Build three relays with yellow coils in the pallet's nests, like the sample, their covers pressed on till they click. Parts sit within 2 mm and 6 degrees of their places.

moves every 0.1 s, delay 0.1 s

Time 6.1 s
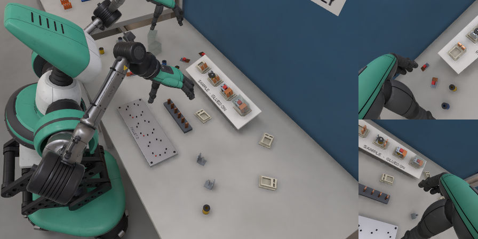C551 R494653397500600500594500534096t515488623i521606624m504606625r487607622l472604602e434641321 L489654496500600500406500466096t515512623i521394624m504394625r487393622l472396602e422665532

hold
R499497500 L499497500
R498491499e496491499 L498491499e498493498
R497484499500500499500e492481499 L497483499500500499500e496486497
R496477499e489472498 L496476499e495479495
R496474499e490469500 L497473499e496478493
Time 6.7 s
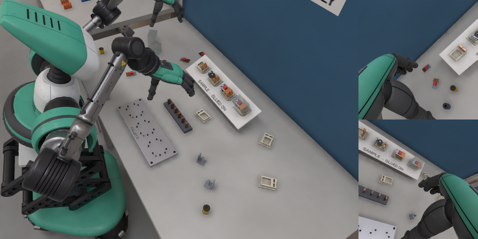C551 R494647397500600500594500534096t515488623i521606624m504606625r487607622l472604602e431635321 L488648496501600500406501466096t515512623i521394624m504394625r487393622l472396602e421659531

R498471500e491468501 L499471499e498477491
R501475500e492470501 L500475500e498479492
R501478500e493472500 L500478500e497481493
R500481500e493473499 L500481500e496482495
R499479500501500499500e493473499 L500479500501500499500e495480495
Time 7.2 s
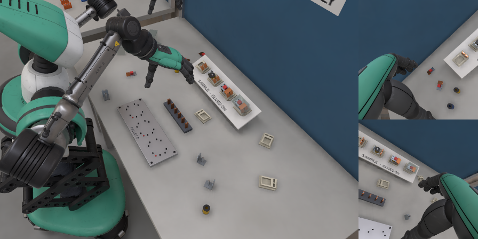C551 R493633397500600500594500534096t515488623i521606624m504606625r487607622l472604602e427619322 L488634496501600500406501466096t515512623i521394624m504394625r487393622l472396602e420648527

R500480500e493473499 L500480500e495481495
R500479500e494472500 L500479500e496480494
R501479500e495471501 L500479500e496480494
R501478500500500500500e495471501 L501479500e496479494
R501478500e495471502 L501478500e496478493
